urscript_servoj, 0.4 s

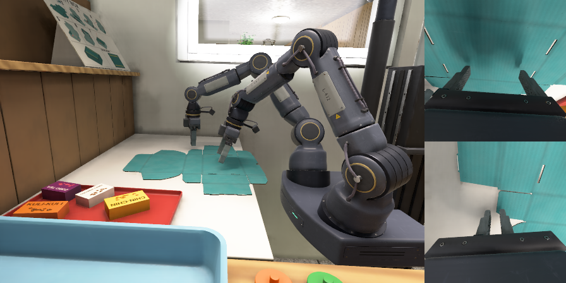R joints 12 32 -4 77 -18 67 -20, 520 -371 36, -1 1 -100, -21 98 1, 18. L joints -62 50 -9 87 -27 51 72, 401 -170 40, 34 0 -94, -1 100 0, 100. Torso joints 399. Base. Camera 462 725 323, -3 -97 -25, -100 2 3
servoj([0.2013, 0.5641, -0.0670, 1.3485, -0.3223, 1.1696, -0.3497]) # right
rq_move(214) # right
servoj([-1.0745, 0.8787, -0.1517, 1.5244, -0.4771, 0.8865, 1.2500]) # left
rq_move(23) # left
set_torso([0.399])
set_base([0.000, 0.000, 0.0000])

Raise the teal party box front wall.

servoj([0.1787, 0.6848, 0.0277, 1.1283, -0.3665, 1.3181, -0.6908]) # right
rq_move(116) # right
servoj([-1.0818, 0.9235, -0.1699, 1.5582, -0.4943, 0.8117, 1.2902]) # left
set_base([0.000, 0.000, -0.0005])
